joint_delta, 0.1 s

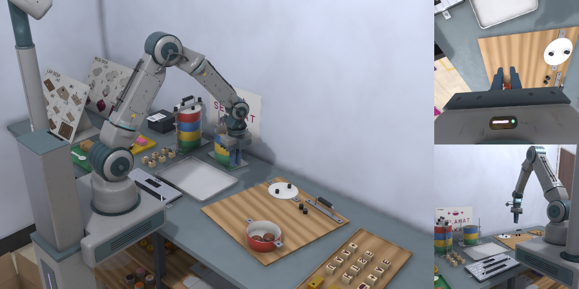R joints 7 28 -12 112 10 41 -102, 507 -133 211, 1 1 -100, 98 -22 1, 14. Torso joints 607. Base. Camera -634 -1107 1091, 64 60 -47, 69 -73 1

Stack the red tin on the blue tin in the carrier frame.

R563485498528497488435500 B500500500
